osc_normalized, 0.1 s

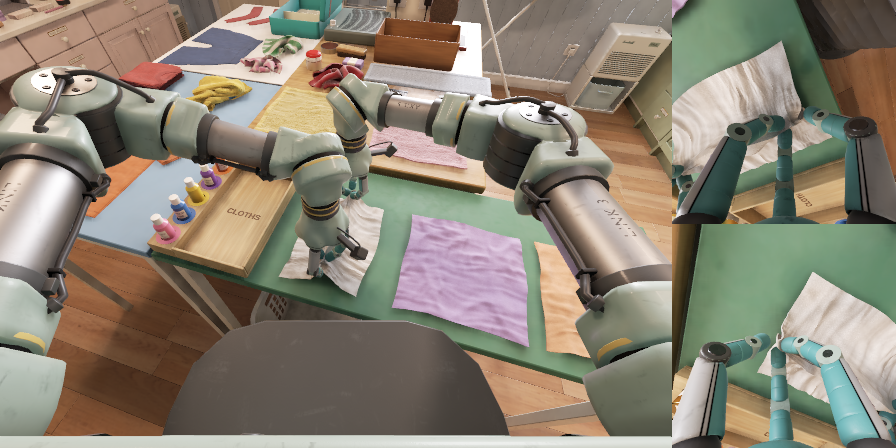R 591 -32 52, 6 -1 -100, -95 30 -6, 13, tips 0 -26 147, 10 0 145, -5 -5 146. L 411 24 55, 0 0 -100, -96 30 0, 18, tips 0 34 147, 8 -3 146, -8 -3 146. Base. Head 0 52. Camera 103 0 554, 62 0 -79, 0 -100 0

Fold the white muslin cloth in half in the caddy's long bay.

[0.002, 0.003, 0.018, 0.003, 0.016, 0.000, 0.78, 0.000, 0.000, 0.000, 0.000, 0.000, 0.000, 0.000, 0.000, 0.000, -0.001, 0.001, 0.019, 0.000, 0.000, 0.000, 0.95, 0.000, 0.000, 0.000, 0.000, 0.000, 0.000, 0.000, 0.000, 0.000, 0.000, 0.000, 0.000, 0.000, 0.000]
